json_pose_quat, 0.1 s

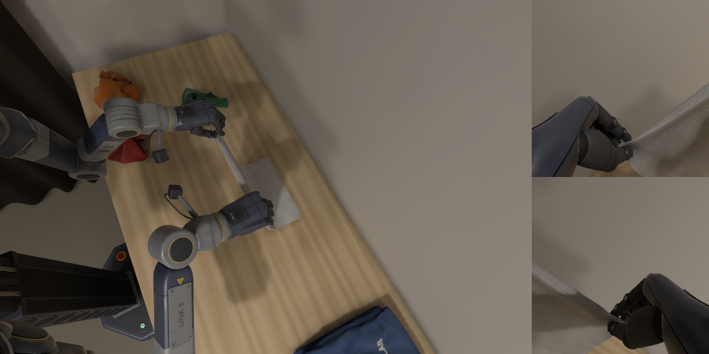R 515 -115 334, 45 3 -89, 89 6 45, 1, tips 18 36 125, 22 53 126, 3 51 127, -12 47 122, -28 49 109. L 513 125 334, 45 -2 -89, -89 4 -45, 2, tips 15 -34 126, 22 -52 126, 3 -51 126, -13 -46 122, -27 -49 110. Base. Camera 388 -263 950, 27 32 -91, 88 -46 10
{"right": {"position": [0.515, -0.115, 0.334], "rotation": [0.158, 0.665, 0.710, 0.168], "gripper": 0.001, "thumb": [0.018, 0.036, 0.125], "index": [0.022, 0.053, 0.126], "middle": [0.003, 0.051, 0.127], "ring": [-0.012, 0.047, 0.122], "little": [-0.028, 0.049, 0.109]}, "left": {"position": [0.513, 0.125, 0.334], "rotation": [0.159, -0.673, 0.703, -0.166], "gripper": 0.002, "thumb": [0.015, -0.034, 0.126], "index": [0.022, -0.052, 0.126], "middle": [0.003, -0.051, 0.126], "ring": [-0.013, -0.046, 0.122], "little": [-0.027, -0.049, 0.110]}, "base": [0.000, 0.000, 0.000]}

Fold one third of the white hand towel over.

{"right": {"position": [0.491, -0.115, 0.311], "rotation": [0.140, 0.669, 0.715, 0.148], "gripper": 0.000, "thumb": [0.016, 0.049, 0.121], "index": [0.020, 0.043, 0.123], "middle": [0.004, 0.045, 0.124], "ring": [-0.012, 0.048, 0.122]}, "left": {"position": [0.488, 0.126, 0.312], "rotation": [0.143, -0.677, 0.707, -0.147], "gripper": 0.000, "thumb": [0.016, -0.050, 0.121], "index": [0.020, -0.042, 0.122], "middle": [0.004, -0.046, 0.124]}}
